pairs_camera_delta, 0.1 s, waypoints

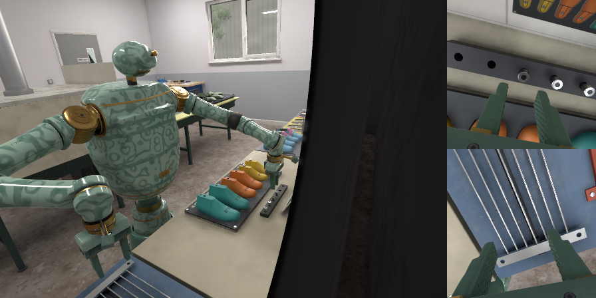R -287 298 608, 6 93 36, -65 31 -69, 60. L 231 162 1059, 6 93 37, -52 34 -78, 32. Base. Camera 625, -6 -93 -37

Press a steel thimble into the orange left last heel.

R: position x=+0 y=+0 z=+0 rotation rx=-0.4 ry=+0.1 rz=-0.2 | L: position x=+13 y=+25 z=+3 rotation rx=+0.0 ry=+0.0 rz=-0.1 | base forward=+0 left=+0 turn_left=+0.0
